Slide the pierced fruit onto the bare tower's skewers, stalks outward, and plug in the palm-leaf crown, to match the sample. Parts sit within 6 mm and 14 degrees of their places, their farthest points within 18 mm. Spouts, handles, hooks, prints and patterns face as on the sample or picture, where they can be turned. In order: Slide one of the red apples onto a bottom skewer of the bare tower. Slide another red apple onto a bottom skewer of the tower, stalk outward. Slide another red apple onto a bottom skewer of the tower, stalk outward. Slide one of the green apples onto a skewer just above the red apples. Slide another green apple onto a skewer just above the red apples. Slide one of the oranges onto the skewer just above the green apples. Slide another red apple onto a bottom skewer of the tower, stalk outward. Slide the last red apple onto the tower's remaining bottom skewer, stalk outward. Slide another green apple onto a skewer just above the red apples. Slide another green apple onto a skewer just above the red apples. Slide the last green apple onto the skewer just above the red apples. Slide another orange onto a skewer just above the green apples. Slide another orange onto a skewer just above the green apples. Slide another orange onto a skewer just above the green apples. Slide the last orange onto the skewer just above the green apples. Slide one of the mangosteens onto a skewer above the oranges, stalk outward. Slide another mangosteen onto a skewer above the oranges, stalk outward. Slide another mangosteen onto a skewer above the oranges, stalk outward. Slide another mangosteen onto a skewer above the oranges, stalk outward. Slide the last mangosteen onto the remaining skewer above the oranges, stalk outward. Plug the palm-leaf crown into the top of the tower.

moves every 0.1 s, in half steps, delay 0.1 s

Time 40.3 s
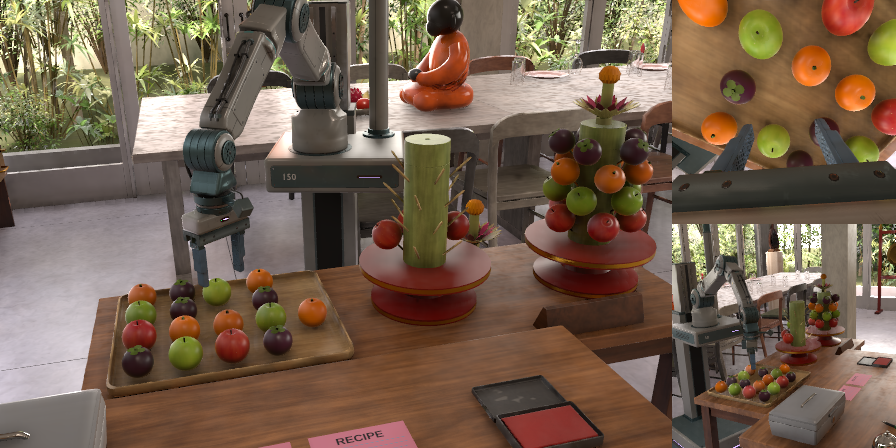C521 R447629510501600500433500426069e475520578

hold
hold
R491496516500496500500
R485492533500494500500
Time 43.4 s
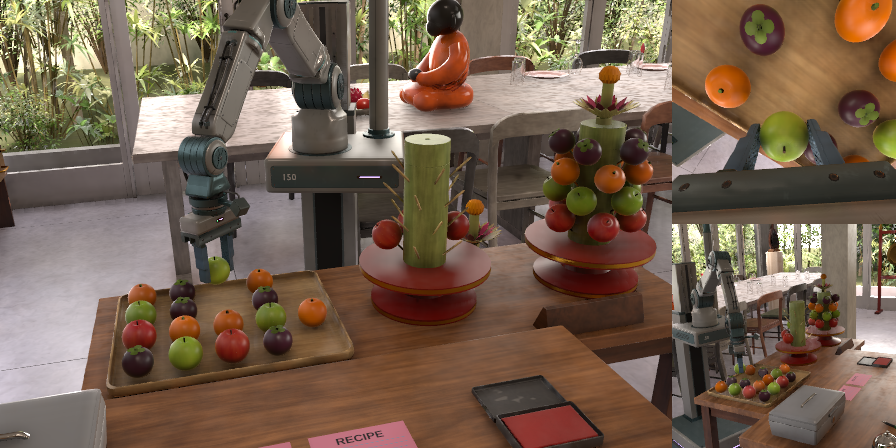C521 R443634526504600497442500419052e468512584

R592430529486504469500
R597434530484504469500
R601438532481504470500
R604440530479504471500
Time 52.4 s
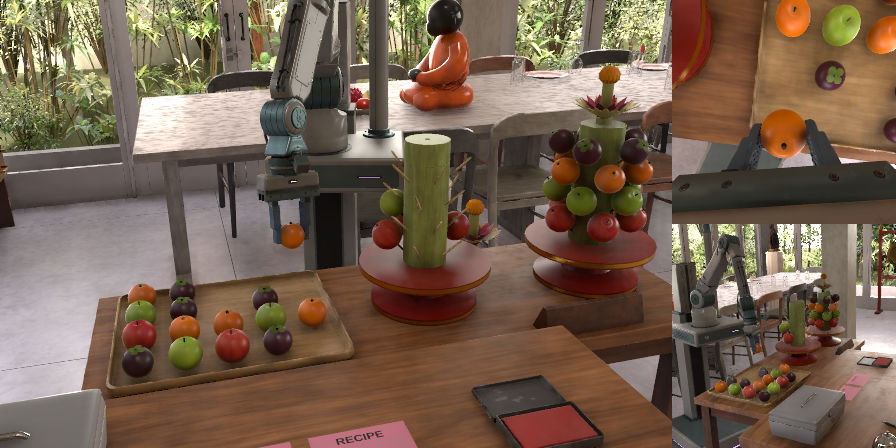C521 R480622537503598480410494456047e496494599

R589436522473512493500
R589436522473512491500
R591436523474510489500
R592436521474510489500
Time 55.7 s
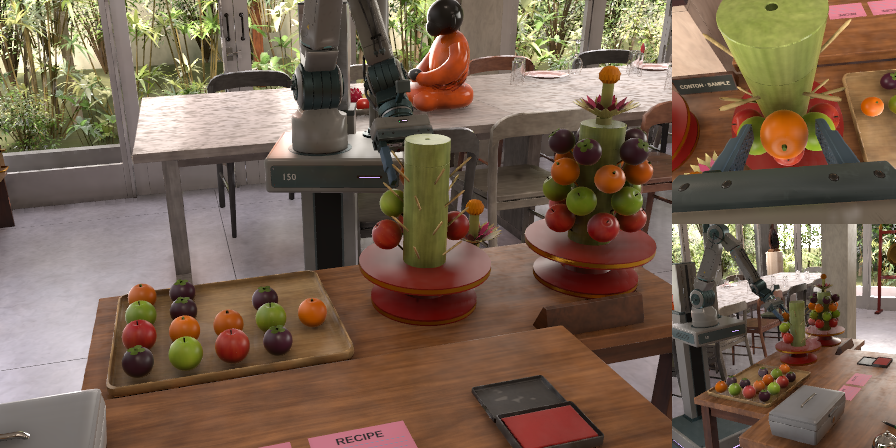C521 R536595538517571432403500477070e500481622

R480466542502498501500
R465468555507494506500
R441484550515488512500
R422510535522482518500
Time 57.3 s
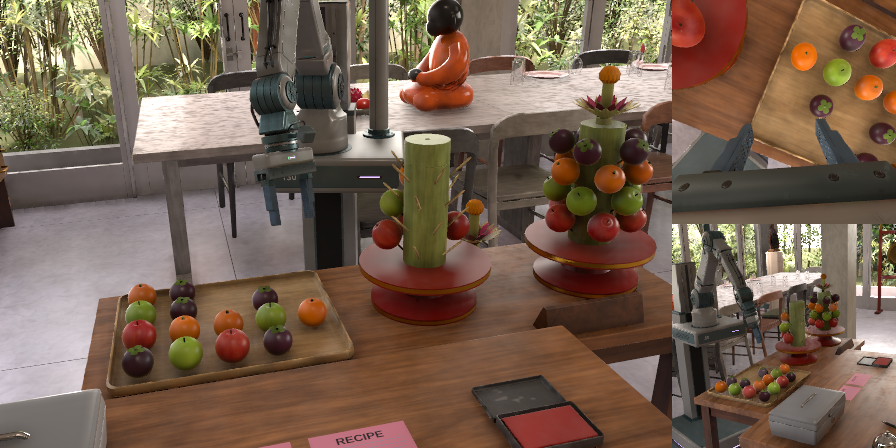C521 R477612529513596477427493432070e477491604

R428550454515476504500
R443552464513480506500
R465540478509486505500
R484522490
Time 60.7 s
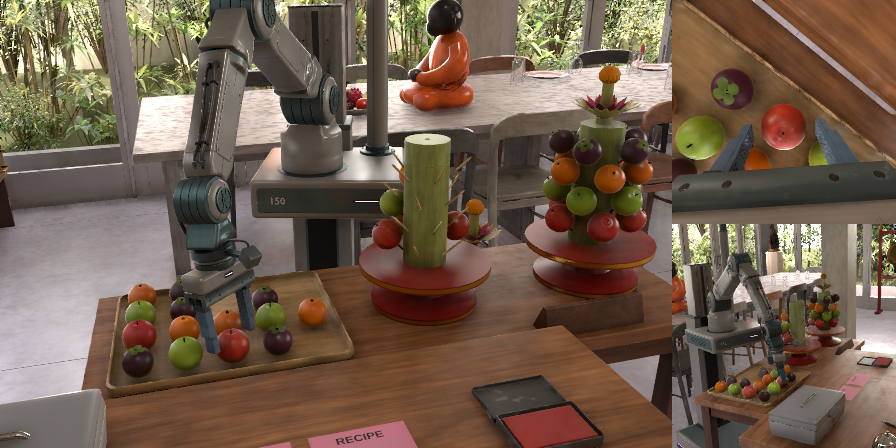C521 R456641473513599492442501418070e461517537

R500516500
hold
hold
R500500500500500500478
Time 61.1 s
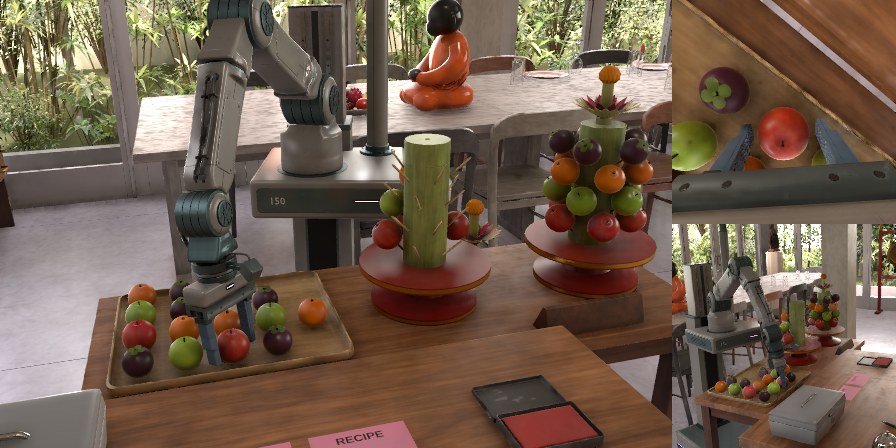C521 R456645473513599491442500418070e461520536

hold
hold
hold
R500496500
R500478500
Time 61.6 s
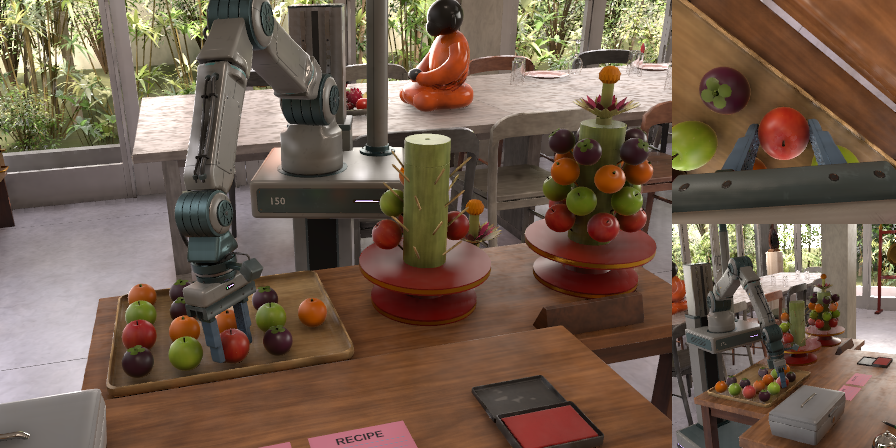C521 R457645473513599491442500418054e461520536

R504458501
R518440501501500502500
R537434502505500505500
R565434505509500511500
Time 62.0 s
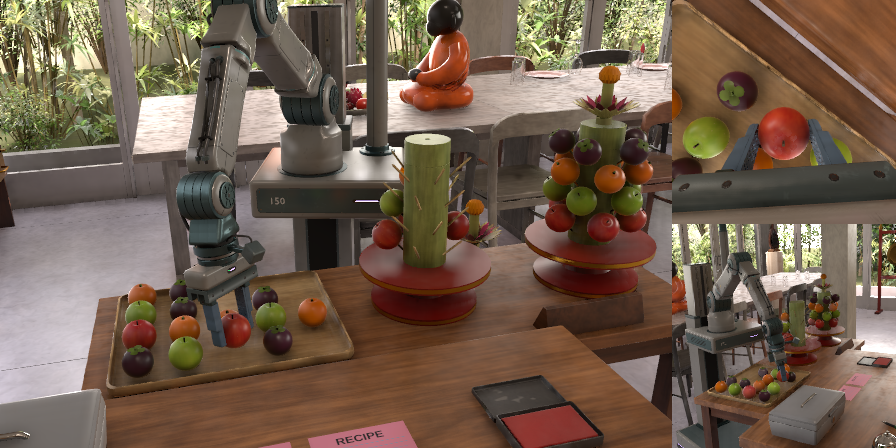C521 R459636473512599492442500418054e463515538

R586442511513502514500
R602454515514502516500
R605462518514502516500
R606470520514502516500
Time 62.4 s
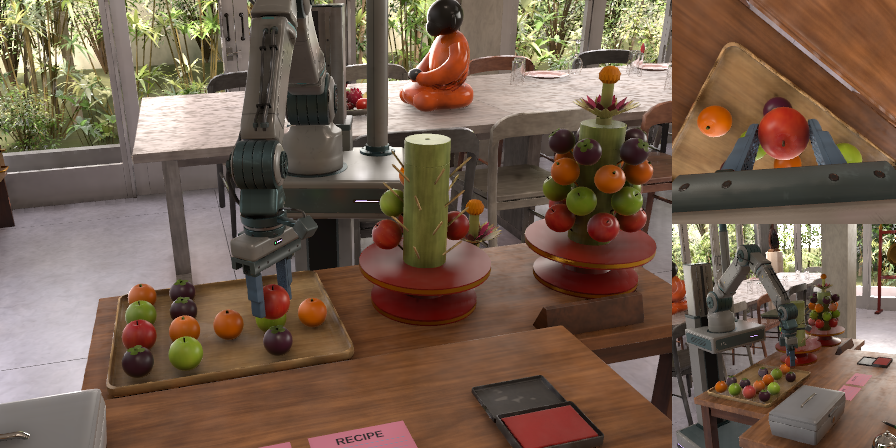C521 R476625476502600500442502419054e479507541

R606476522514502516500e595496507
R608482521514502516500
R610486522514502516500
R610490523514502518500
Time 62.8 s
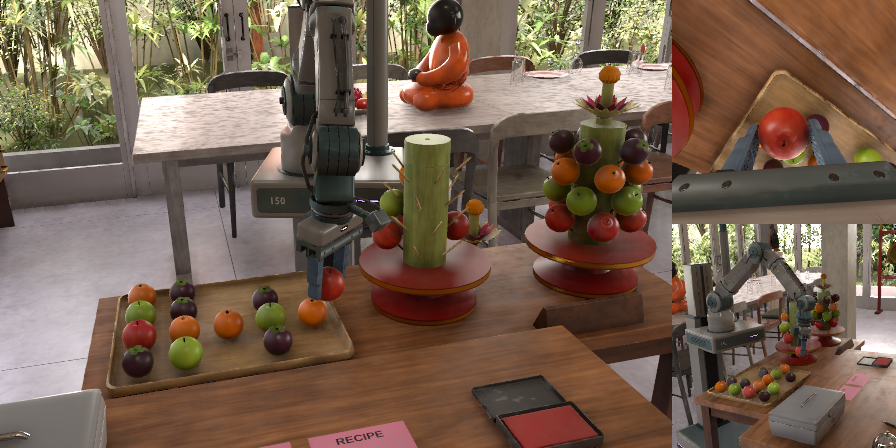C521 R498621480491599510440503420054e498506543

R609492525514502518500
R611492526514502518500
R609490527514502518500
R608488531514502518500
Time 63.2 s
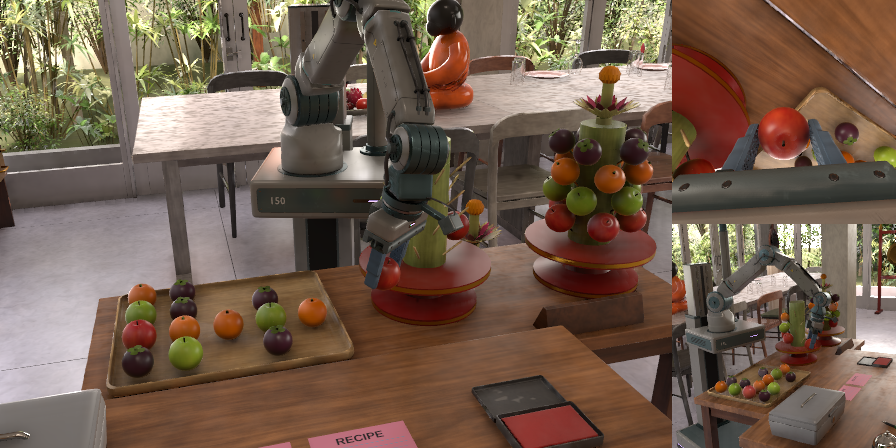C521 R520619486478596520439503421054e514510544

R607486535514502518500
R603482542514502518500
R599478547512504518500
R593472554512504518500
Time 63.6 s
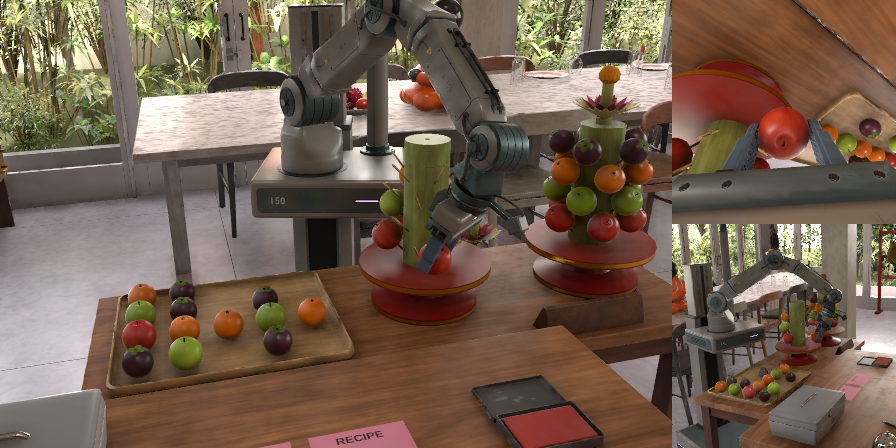C521 R541616494466589529438502422054e528517546

R586470558514504516500
R567476558514502516500
R547482550510502515500
R523490531506502510500
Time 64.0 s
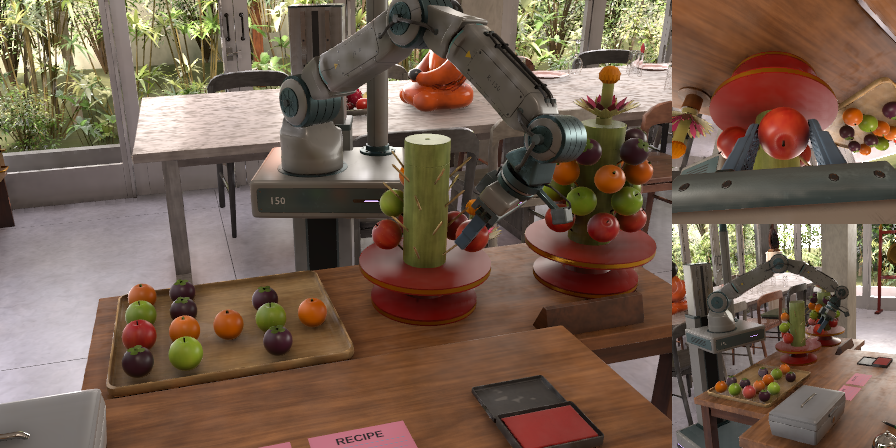C521 R557611505457582538436501423054e538522549

R507494512503500503500
hold
hold
hold
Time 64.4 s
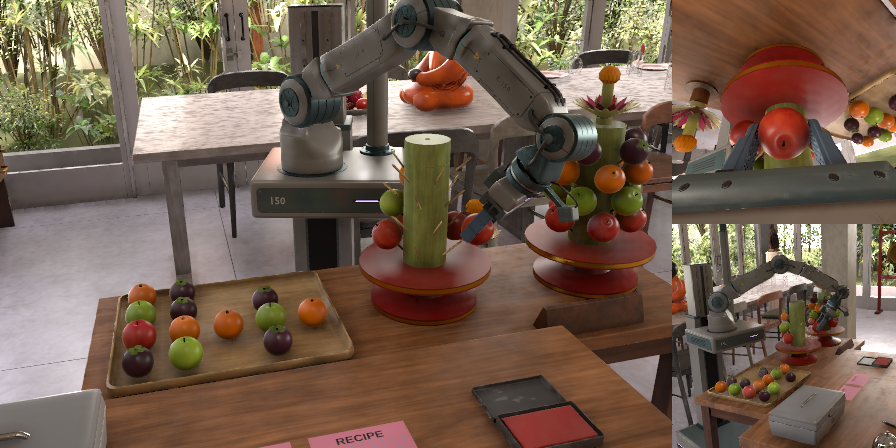C521 R559610508455580540436501423054e541523550

R493510504500502500506
R483520510
R477526517e500490508
R478526519
R481526518
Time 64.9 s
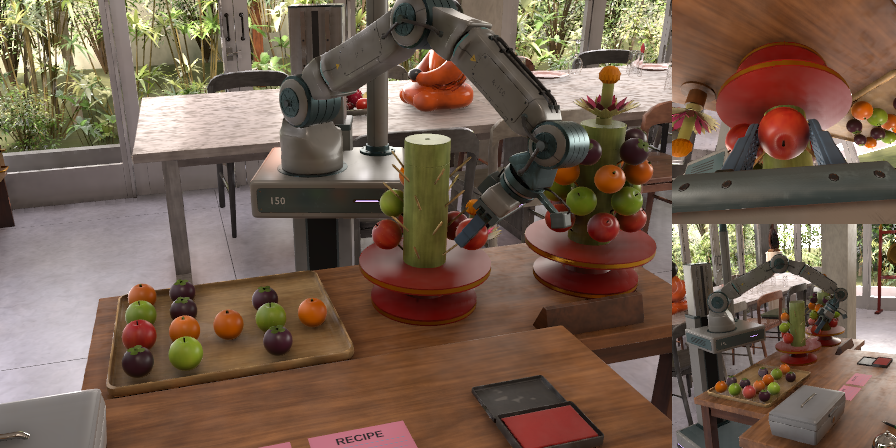C521 R556613510455580540435501424054e540522551

R477530517
R476530518501500498500
R479526517
R487514509
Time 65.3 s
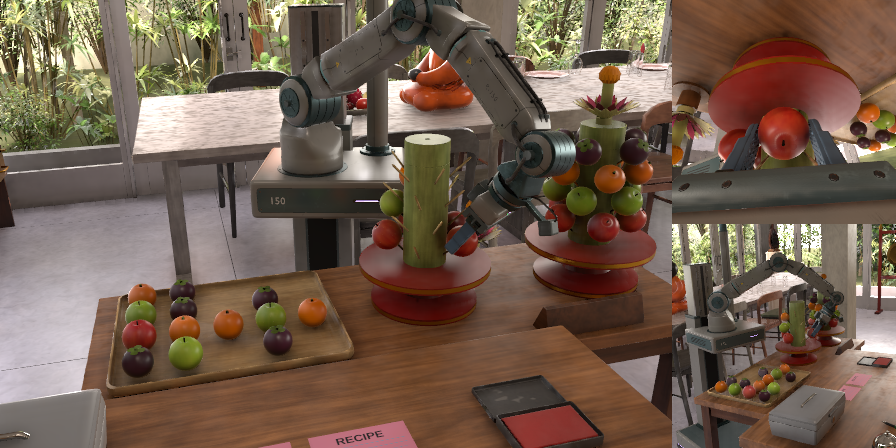C521 R553618513455580540435501424054e540521552

R498502499
hold
hold
R498502499500500500517
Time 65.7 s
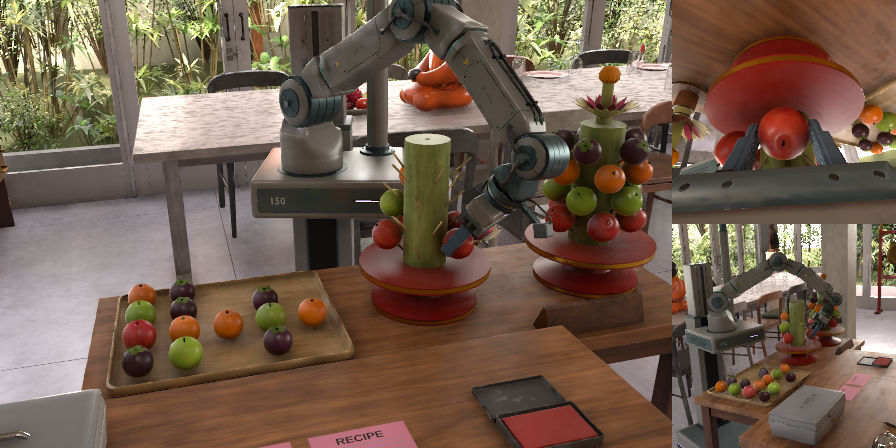C521 R552619514456580540435502424054e540520552

hold
hold
hold
R502496499
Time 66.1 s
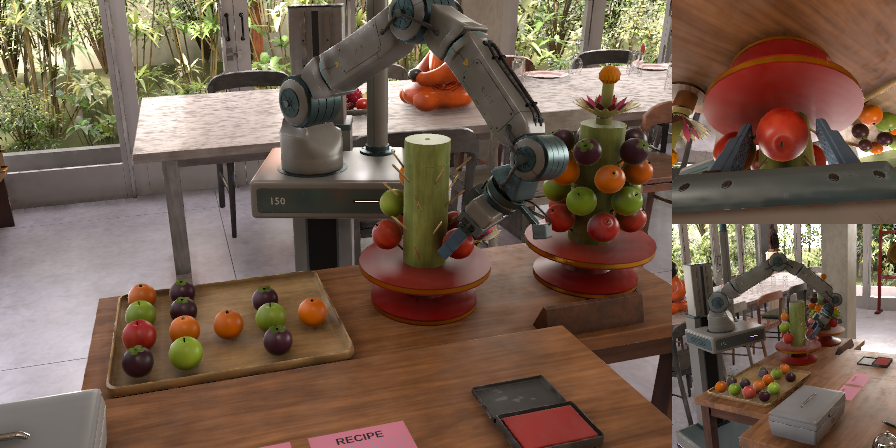C521 R552619513456580540435502424071e540520552

R513482489
R523464477
R517448461498504499500
R499438450496510499500
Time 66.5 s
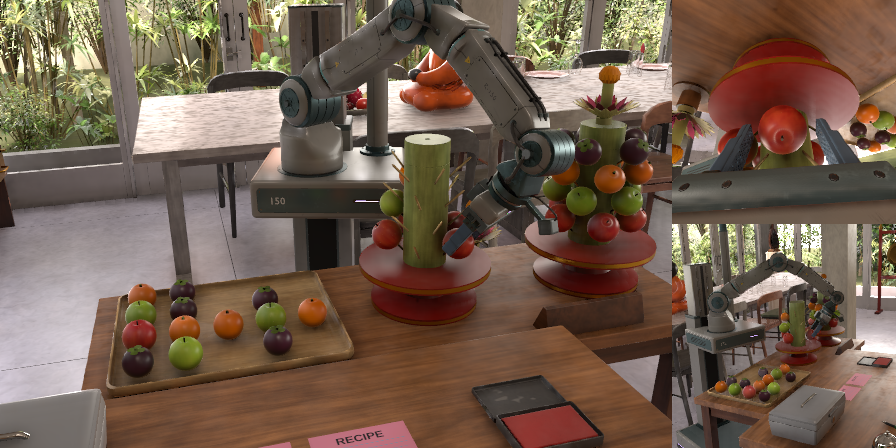C521 R554615511456580540435502424071e540521551

R463438444493516496500
R432444444491522495500
R406456450489526495500
R399468454487526494500
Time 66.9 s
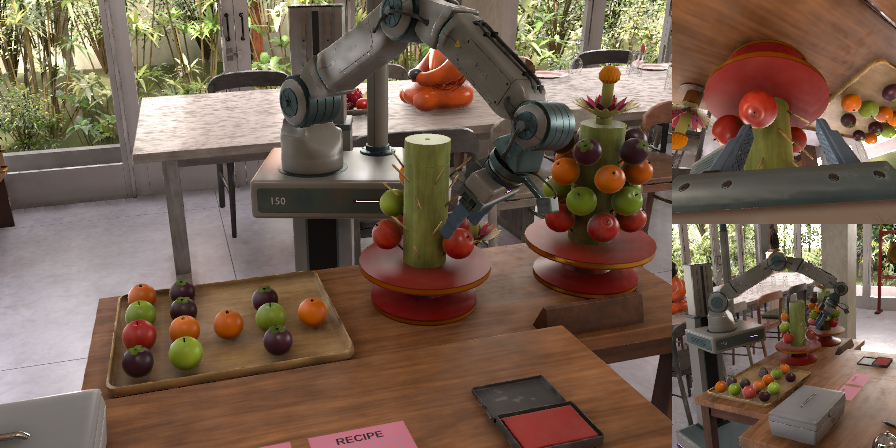C521 R551605502460582540429500429071e534518549

R393482461487526494500
R389490468486526496500
R387500474486526496500
R386504477485526496500e450472501
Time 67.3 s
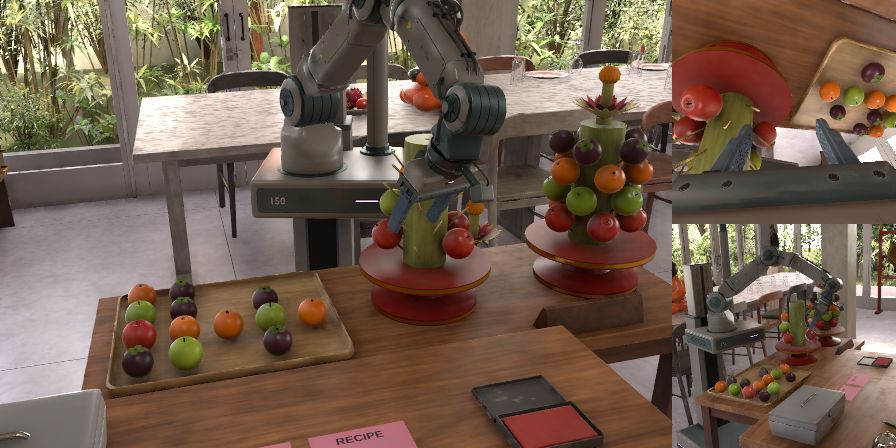C521 R528599492472588539416497446071e521511547

R385512481485526496500
R386518484486526498500
R385522488486526498500
R387526488486526498500
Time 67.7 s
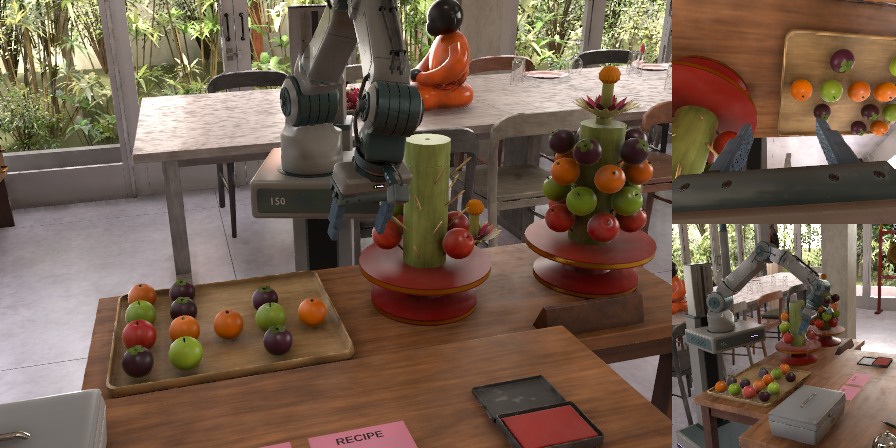C521 R505601488481592534407495463071e511506546

R387526490484526498500
R386528492484524498500
R386528494484524498500
R386530494486524498500
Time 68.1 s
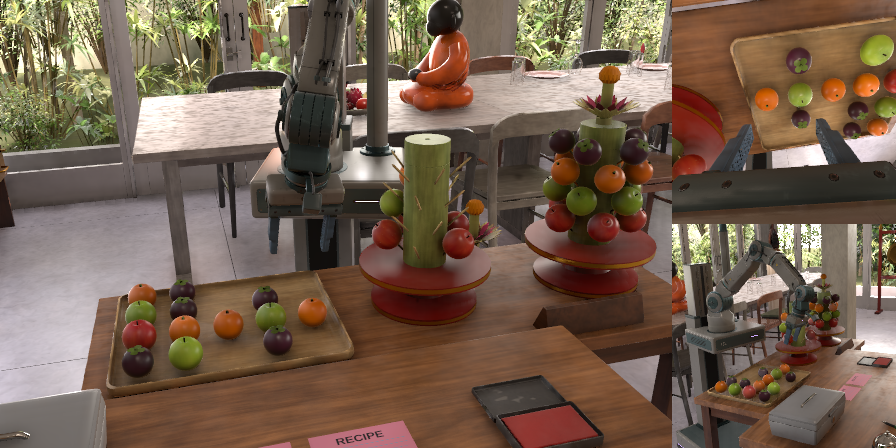C521 R482607485488595527402493481071e500505545

R386530492486524498500
R388532494486524498500
R387530496486524498500e446516485
R387530496486524498500
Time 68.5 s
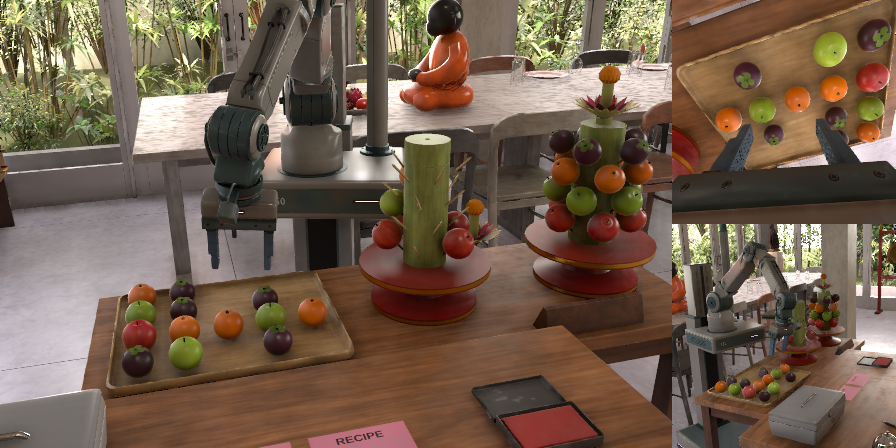C521 R461612484493598520400494496071e488506542

R388532494486524498500
R387532496484524498500
R388536499484526498500
R394538500486526498500
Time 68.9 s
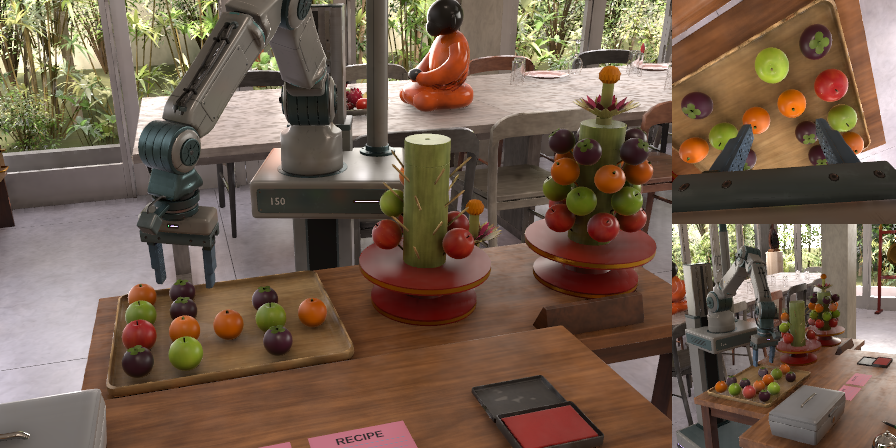C521 R435619483498599510401496516071e475511539

R413544501486524498500
R435542501488520499500
R466528501
hold
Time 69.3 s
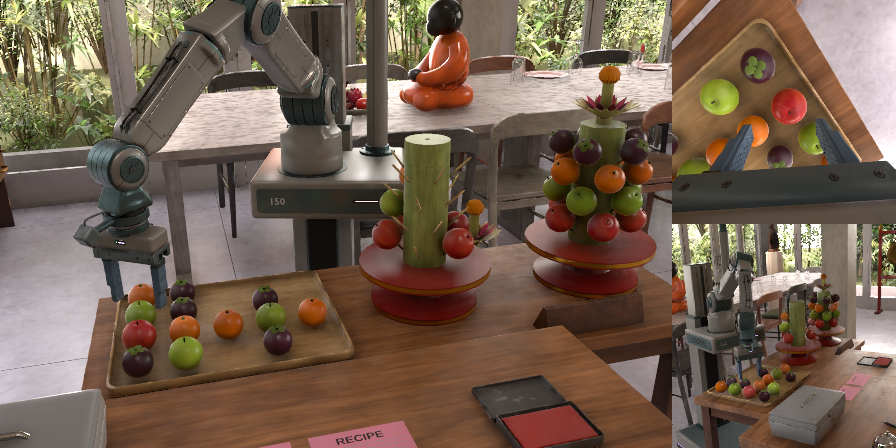C521 R417628483500600501406500533071e463516537

R501500498498500499500
hold
hold
R502526501
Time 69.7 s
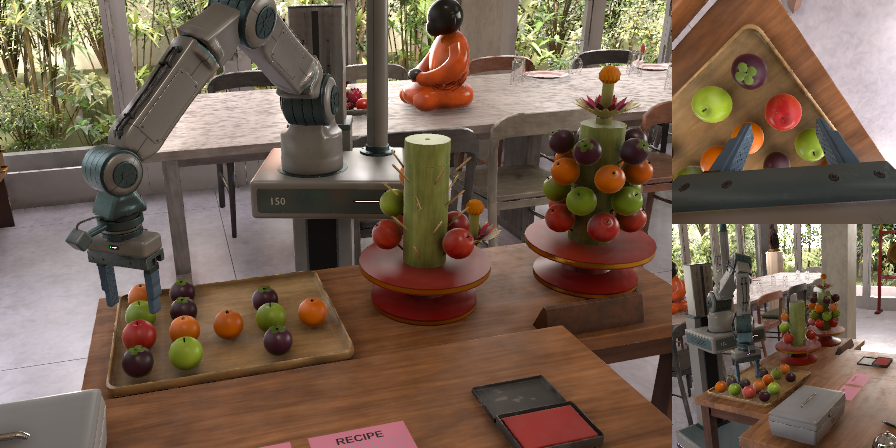C521 R416629483501600500406501535071e461517537

R502552501
R500566500
R501558498
R502548501
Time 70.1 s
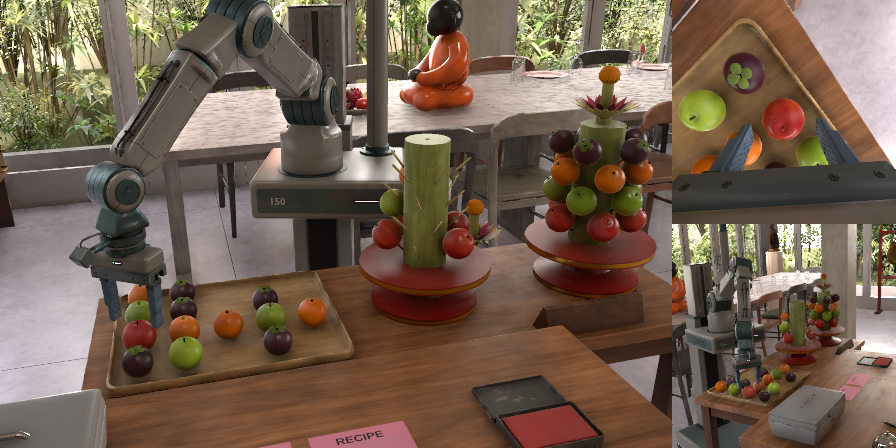C521 R416637483501600500406501535071e460522535

R502536501
R500520500
hold
hold
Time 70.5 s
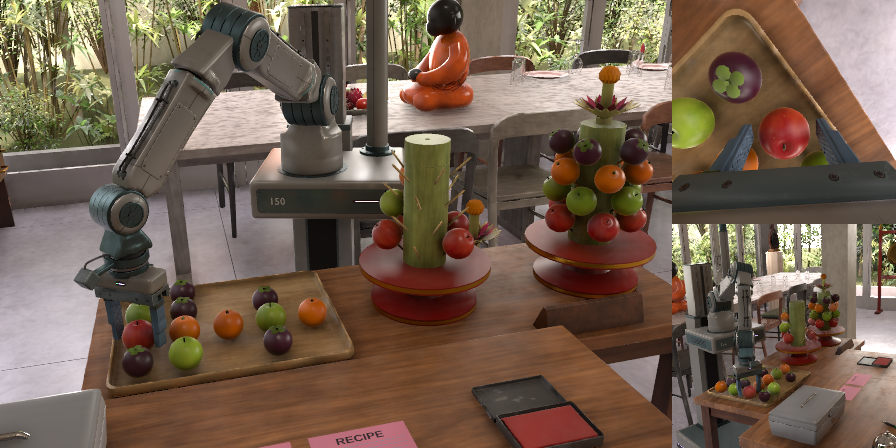C521 R416645483501600500406501535071e458526533

hold
R500500500500500500477
hold
hold
hold
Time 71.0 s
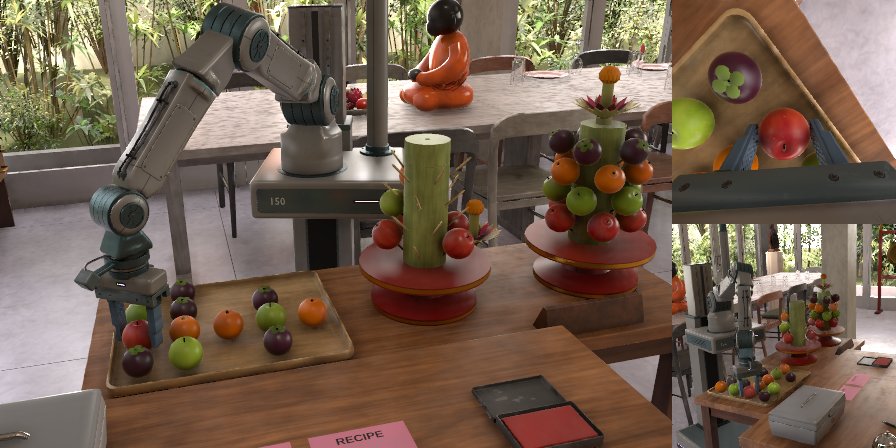C521 R416645483501600500406501535054e458526533

R499488502
R499468502
R508446500
R525432500504502499500e532460511
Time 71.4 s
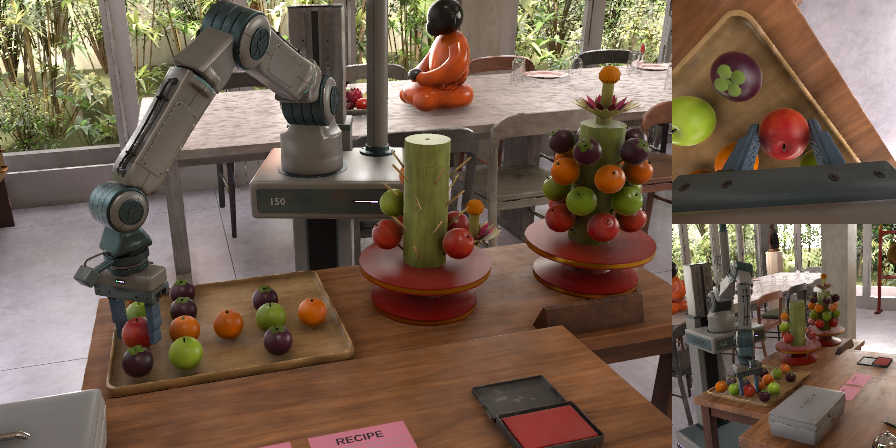C521 R416643483501600500406501535053e459525534

R551430501509502496500e547460509
R580436503514500493500
R598444506517500492500
R608452508519500493500
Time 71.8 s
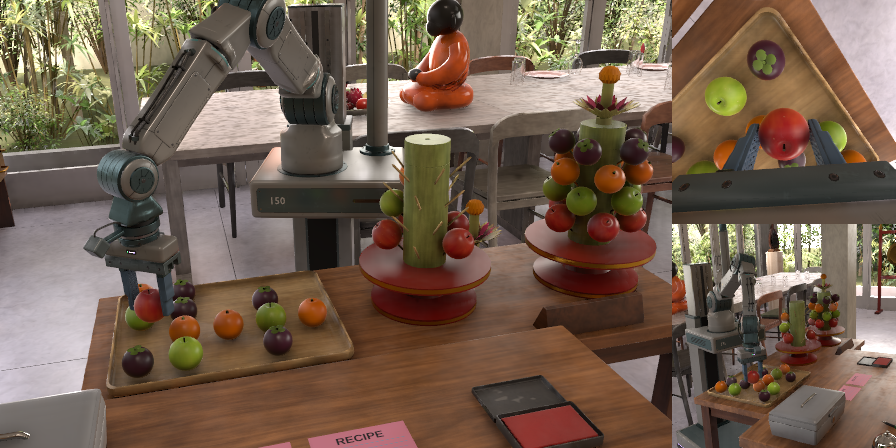C521 R425629483503600505406501535053e467516536

R611458509521502493500
R615466512521502491500
R616470515521502491500
R616474517521500491500
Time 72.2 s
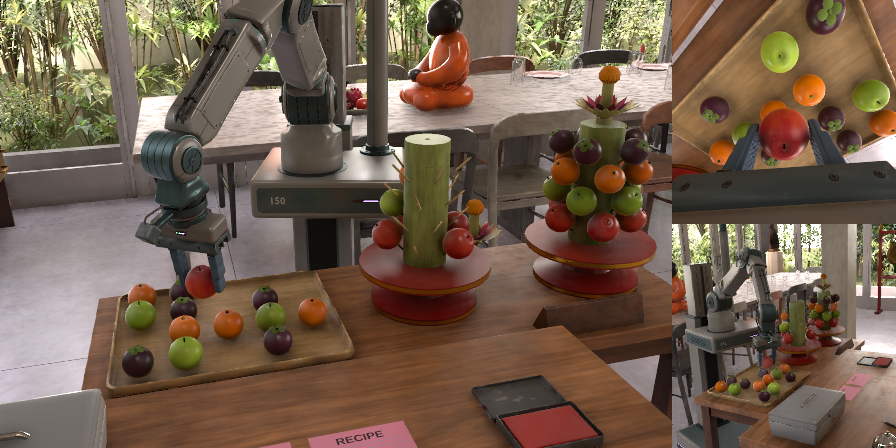C521 R448621485508598518407501536053e479511538

R618476517523500492500
R618480517523500490500
R618482517522502489500e548506498
R615482519521502491500
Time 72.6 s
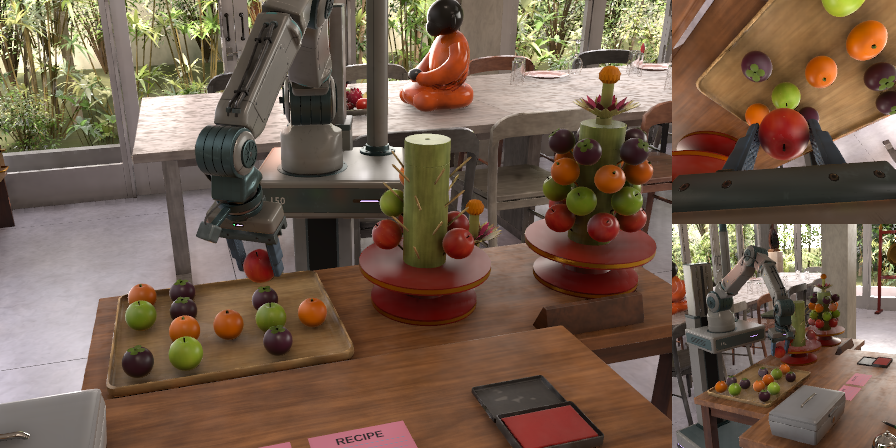C521 R471616489514593533407501536053e488510538

R618482517521502491500
R618484517523500492500
R618486517521500491500
R618484517521502491500
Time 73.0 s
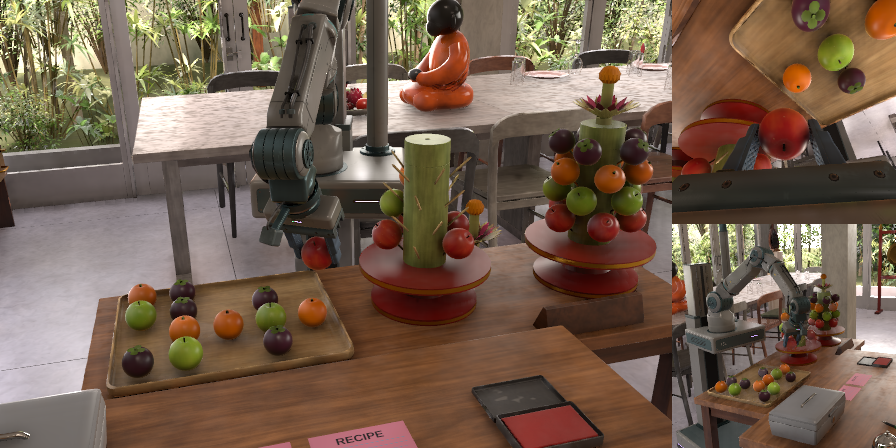C521 R495612493519586547407501537053e497512538

R615484519521502491500
R613486518521502491500
R602492519519500491500
R582500524517502492500
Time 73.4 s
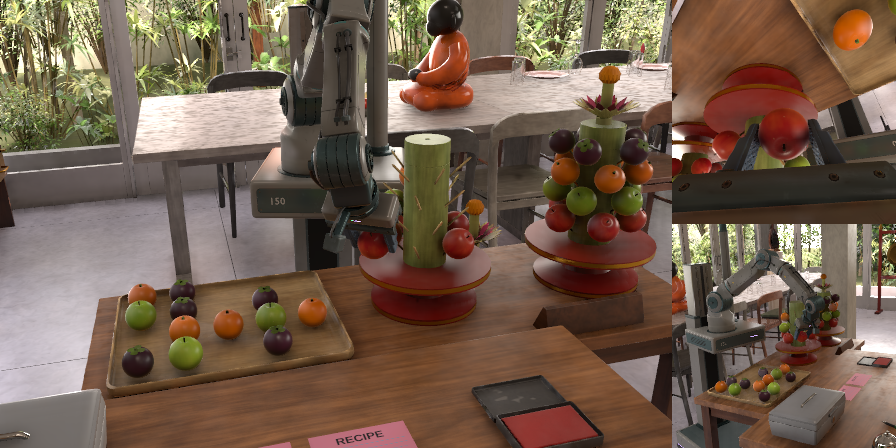C521 R519609497524577559408500538053e505516537

R552504520512502495500
R524502511507500498500
R506500502502500499500
hold
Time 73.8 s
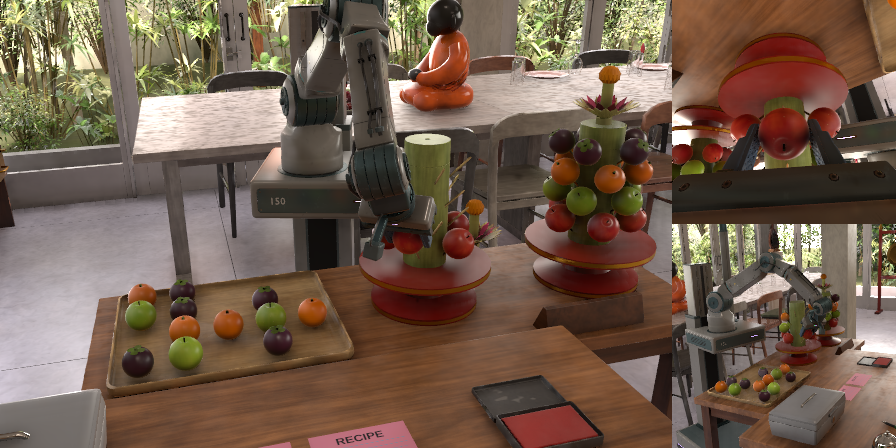C521 R531609500527571565408500539053e509518536

hold
R502508509
R505518518
R510526525
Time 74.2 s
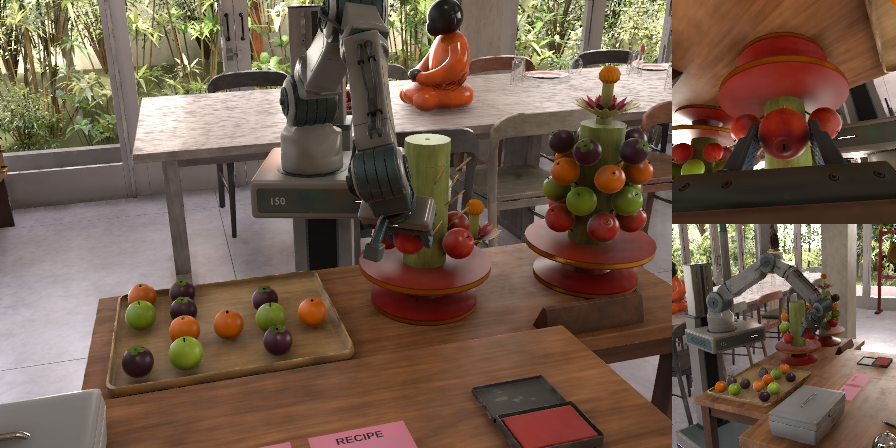C521 R531610501528570565408500539053e509519536

R512526526
R512526526
R509530527
R511532528e517502505
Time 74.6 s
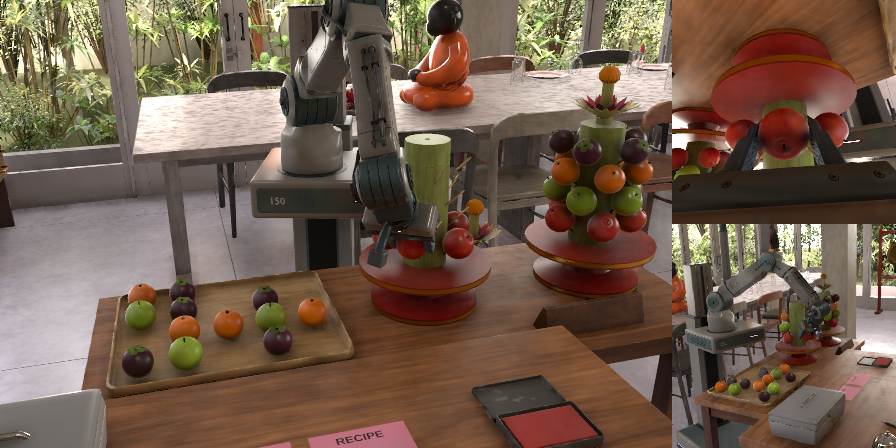C521 R533614505528571565408501539053e510518537

R510528525
R505514514
R499502502
R498500499
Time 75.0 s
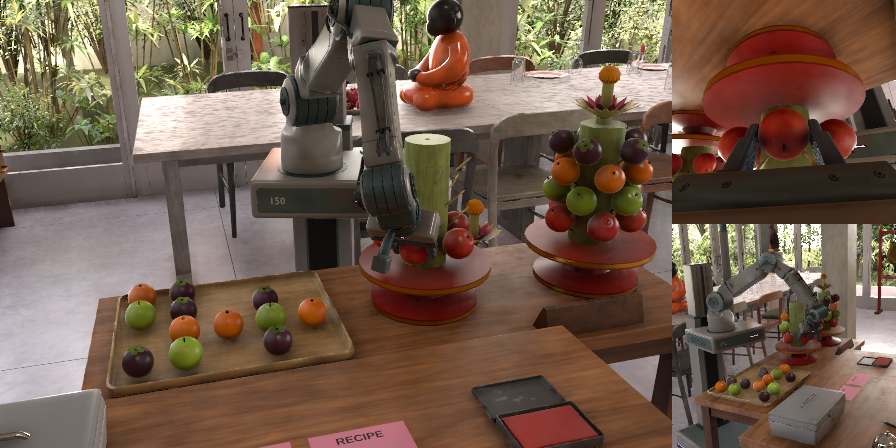C521 R534618509528571565408501539053e512518537

hold
hold
R500500500500500500516
hold
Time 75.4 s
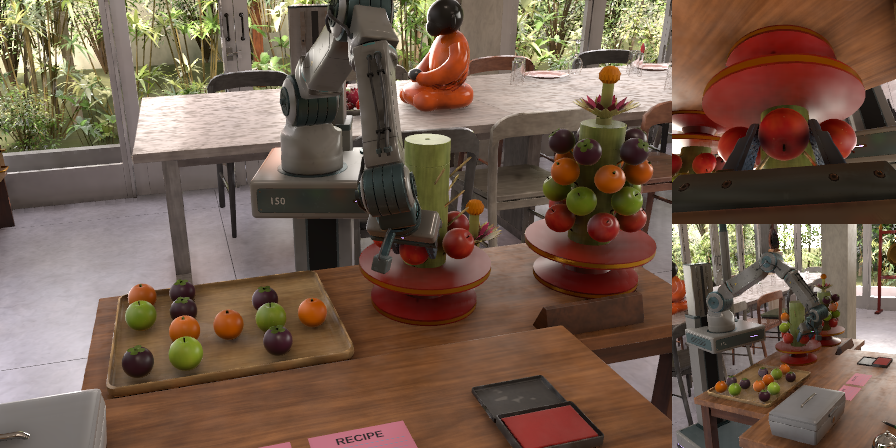C521 R534618509528571565408501539053e512518537

hold
hold
R496492493
R491478479
R478466467498502501500
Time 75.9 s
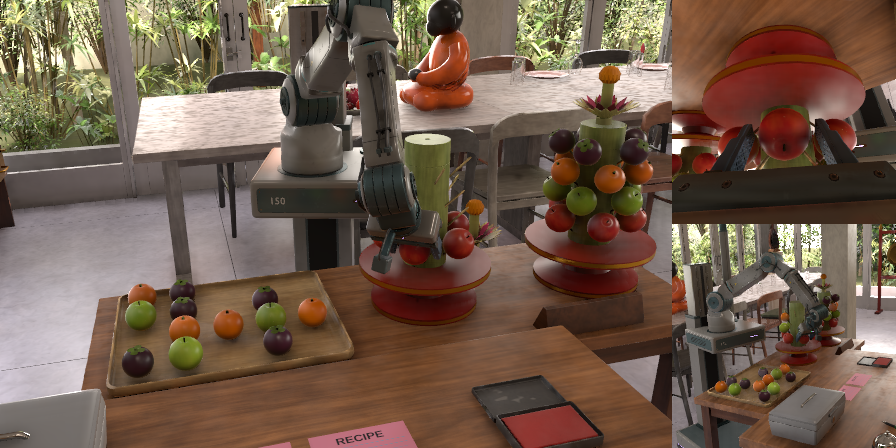C521 R534618508528570565408500539069e512518537

R464460457495504503500
R443468460488508507500
R418486467480512511500
R400502479475516516500
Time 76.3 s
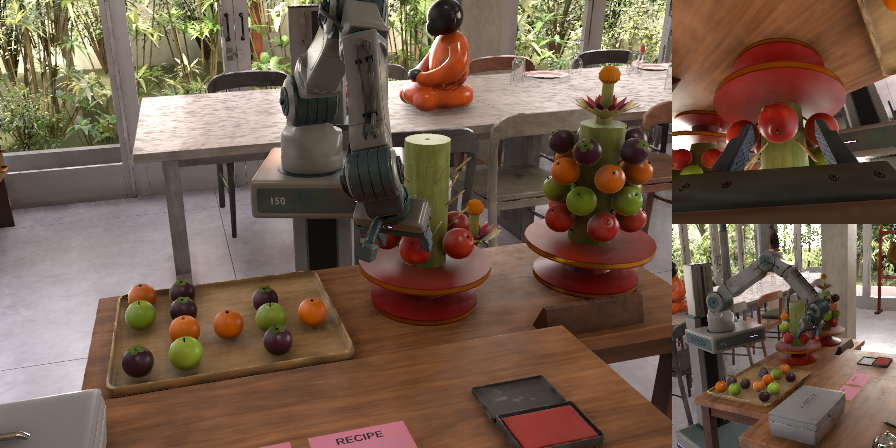C521 R527611500528574562409500541069e508517537

R392516487473516515500
R392524494472516517500
R391528497474516518500
R395530498474514518500e481476516
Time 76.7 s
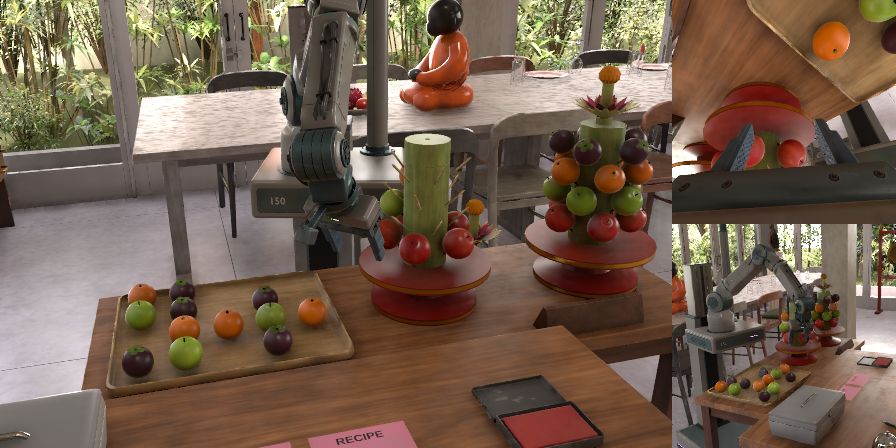C521 R506613497525586544414499551069e501509541

R395534498475514516500e482482512
R397536499475514516500
R399540500474516518500
R411542499477514517500
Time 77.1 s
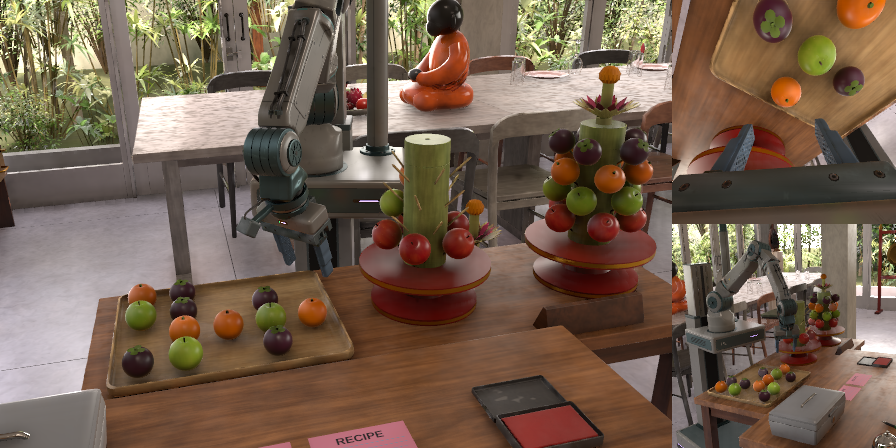C521 R485620497518595526420499560069e497505544

R432544498479512515500
R457534497487508511500
R482518499
R496504499498502501500
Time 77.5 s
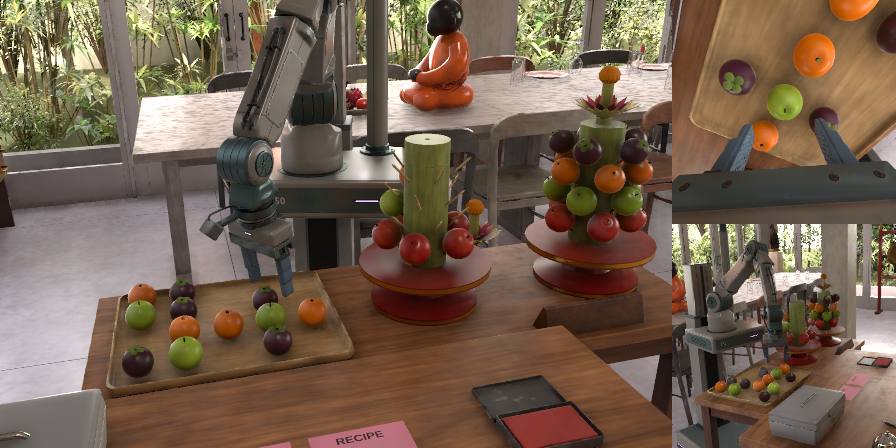C521 R470628496510599511426500567069e493505543

R500500500
hold
R500504500
R502526501
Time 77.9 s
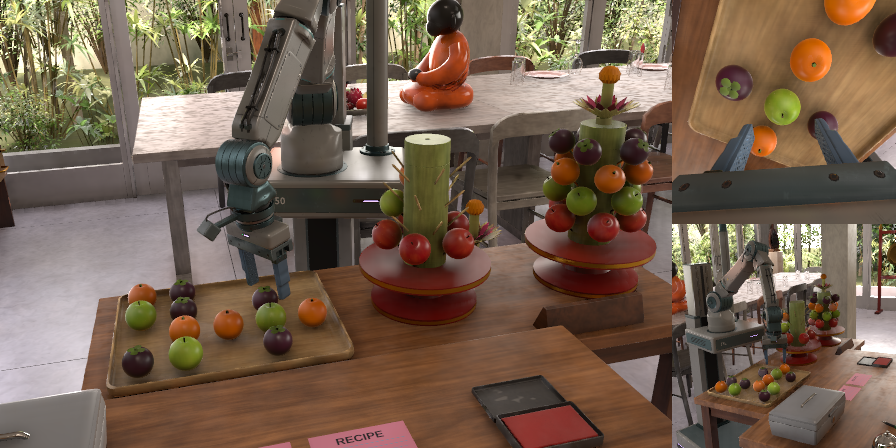C521 R470629496510599510427500568069e493505543

R502550501
R502562501
R501560498
R501548498
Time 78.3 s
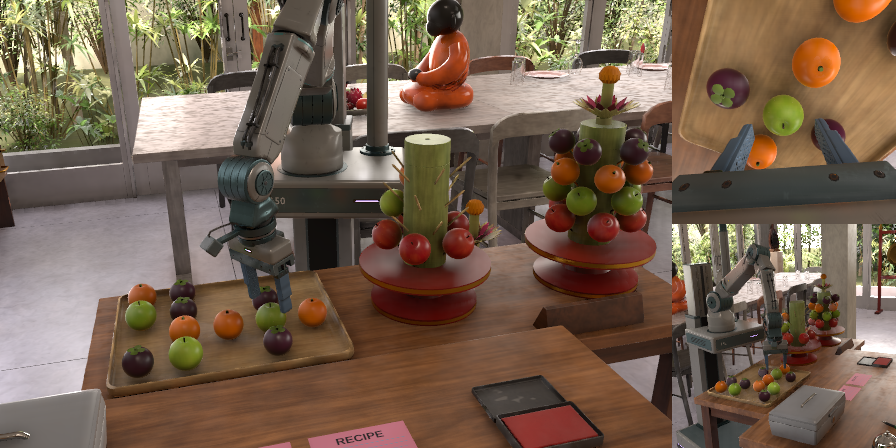C521 R470637496510599510427500568069e492510539

R500538500
R499520502
hold
hold
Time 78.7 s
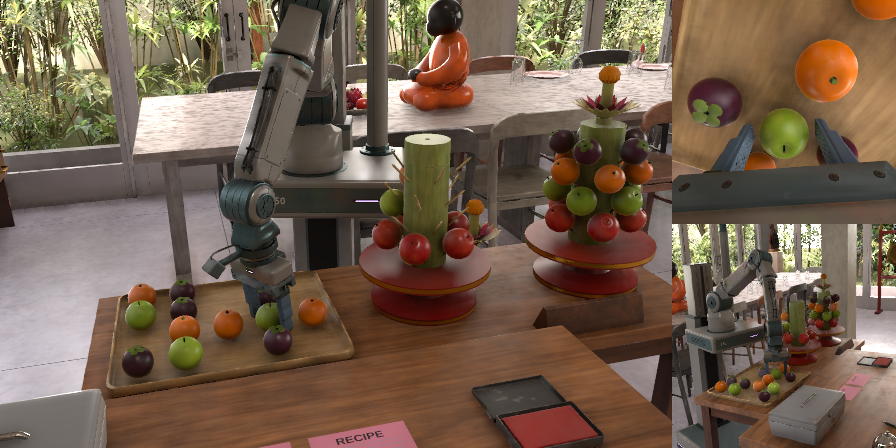C521 R470645496510599510427500568069e491515535

R500500500500498500477
hold
hold
hold
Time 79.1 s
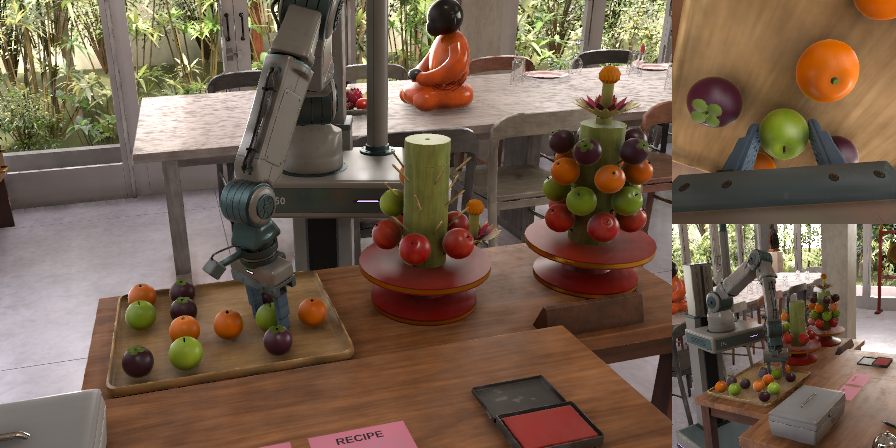C521 R470645496510599510426500567051e491515535

R498496499
R500480500
R502460501501502498500
R514442504504504493500
R528434510509506488500
